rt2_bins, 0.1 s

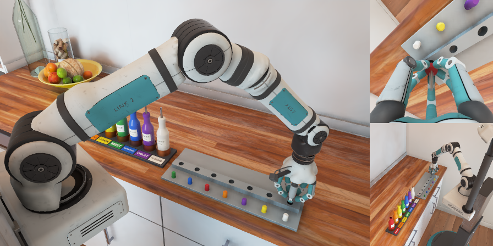R 634 -277 64, 0 0 -100, 95 33 0, 21, tips 0 -19 145, 18 -5 145, 10 15 145, -11 15 145, -17 -5 145. Base. Camera -40 -514 774, 56 60 -57, 73 -69 -1

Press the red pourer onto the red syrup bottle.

0 125 136 142 128 128 128 245 128 128 128 128 128 128 128 128 128 128 128 128 128 128 128 128 128 128
